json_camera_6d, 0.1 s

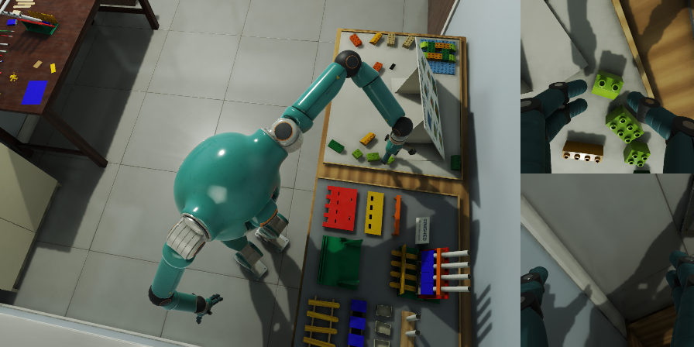R -248 663 1894, 10 41 91, 65 -72 25, 126, tips 0 -75 146, 12 74 147, -12 74 147. L 532 -70 1599, 10 41 91, -63 73 -26, 43, tips 0 30 145, 12 -29 147, -12 -30 146. Base. Camera 2304, -10 -40 -91
{"right": {"position": [-0.248, 0.663, 1.894], "rotation": [-0.753, -0.566, 0.335, 0.651, -0.716, 0.252], "gripper": 0.126, "thumb": [0.000, -0.075, 0.146], "index": [0.012, 0.074, 0.147], "middle": [-0.012, 0.074, 0.147]}, "left": {"position": [0.532, -0.070, 1.599], "rotation": [0.766, 0.547, -0.336, -0.634, 0.729, -0.258], "gripper": 0.043, "thumb": [0.000, 0.030, 0.145], "index": [0.012, -0.029, 0.147], "middle": [-0.012, -0.030, 0.146]}, "base": [0.000, 0.000, 0.000]}

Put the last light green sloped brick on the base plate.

{"right": {"position": [-0.248, 0.664, 1.894], "rotation": [-0.753, -0.566, 0.335, 0.651, -0.716, 0.252], "gripper": 0.126, "thumb": [0.000, -0.075, 0.146], "index": [0.012, 0.074, 0.147], "middle": [-0.012, 0.074, 0.147]}, "left": {"position": [0.534, -0.065, 1.611], "rotation": [0.762, 0.551, -0.339, -0.639, 0.726, -0.256], "gripper": 0.043, "thumb": [0.000, 0.030, 0.145], "index": [0.012, -0.029, 0.147], "middle": [-0.012, -0.030, 0.147]}, "base": [0.000, 0.000, 0.000]}
